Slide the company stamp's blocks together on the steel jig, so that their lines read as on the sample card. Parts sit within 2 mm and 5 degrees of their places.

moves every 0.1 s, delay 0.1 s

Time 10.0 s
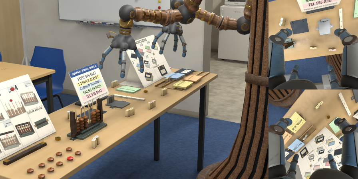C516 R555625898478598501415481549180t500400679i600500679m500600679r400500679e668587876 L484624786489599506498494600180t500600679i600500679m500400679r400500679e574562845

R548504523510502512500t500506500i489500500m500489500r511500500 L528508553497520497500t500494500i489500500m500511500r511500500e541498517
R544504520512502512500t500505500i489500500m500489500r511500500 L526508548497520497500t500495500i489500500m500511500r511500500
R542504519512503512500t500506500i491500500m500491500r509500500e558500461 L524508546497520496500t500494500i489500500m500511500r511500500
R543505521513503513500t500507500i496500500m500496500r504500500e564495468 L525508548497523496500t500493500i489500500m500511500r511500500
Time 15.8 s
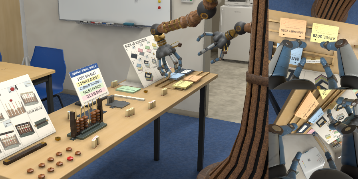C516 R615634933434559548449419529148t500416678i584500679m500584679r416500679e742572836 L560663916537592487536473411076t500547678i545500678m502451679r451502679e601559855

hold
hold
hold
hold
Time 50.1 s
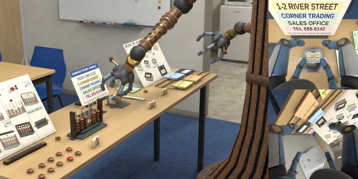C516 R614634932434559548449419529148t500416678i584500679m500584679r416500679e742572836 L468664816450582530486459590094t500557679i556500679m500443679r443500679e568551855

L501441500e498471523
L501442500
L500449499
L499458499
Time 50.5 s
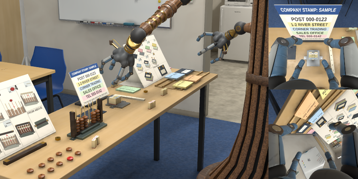C516 R615634932434558548449419529148t500416678i584500679m500584679r416500679e742572836 L468639817450581530486459590106t500563679i563500679m500437679r437500679e568539864

L500469499
L500480499
L500490499
hold
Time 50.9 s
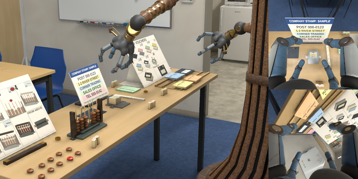C516 R615634932434559548449419529148t500416678i584500679m500584679r416500679e742572836 L468625816450582530486459590106t500563679i563500679m500437679r437500679e568533868

hold
L501500499
hold
hold
B501502503
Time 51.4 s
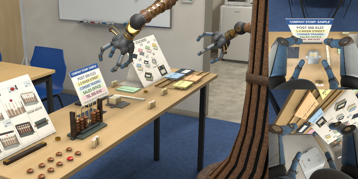C516 R615634932434559548449419529148t500416678i584500679m500584679r416500679e742572836 L468625816450582530486459590106t500563679i563500679m500437679r437500679e568533869

B505509512
B509518524
B514528537
B517538548
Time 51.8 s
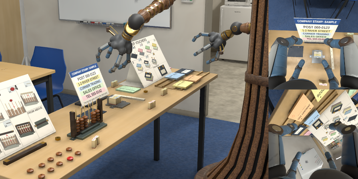C516 R604634928432558544448419527148t500416678i584500679m500584679r416500679e737572838 L463624805448581527482459589106t500563679i563500679m500437679r437500679e562532864

B520546558
B523551566
B525555571
B525558574
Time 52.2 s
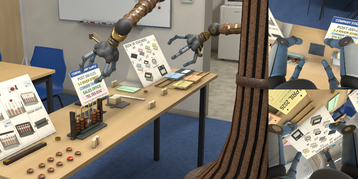C516 R561634906425559531444419517148t500416678i584500679m500584679r416500679e711572842 L445625758445582517465459584106t500563679i563500679m500437679r437500679e534533837

B524558576
B524557575
B523554571
B522550564
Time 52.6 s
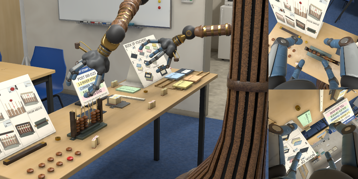C516 R517634868420559513441419504148t500416678i584500679m500584679r416500679e678572840 L438625699442582504447459574106t500563679i563500679m500437679r437500679e507533796

B520543556
B516536547
B512527536
B508517523
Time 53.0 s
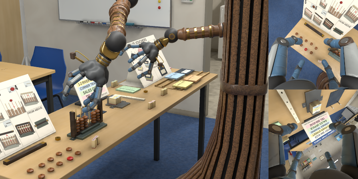C516 R491634835419559501441419494148t500416678i584500679m500584679r416500679e653572833 L440625655443582496436459565106t500563679i563500679m500437679r437500679e492533760

B504507510
hold
hold
hold
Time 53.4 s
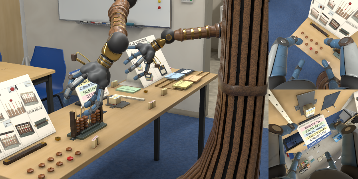C516 R488634830419559498442419492148t500416678i584500679m500584679r416500679e647572831 L442624649442582494435459563106t500563679i563500679m500437679r437500679e489532751

hold
hold
hold
hold
